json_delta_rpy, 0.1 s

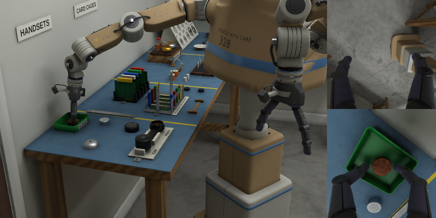R 535 -465 27, 14 -5 -99, -37 -93 -1, 52, tips 0 -35 146, 0 34 147. L 361 434 266, 0 0 -100, 0 -100 0, 126, tips 0 75 146, 0 -74 147. Base. Camera 1124 1047 754, -52 -76 -40, -82 57 -2

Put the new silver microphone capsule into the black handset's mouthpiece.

{}
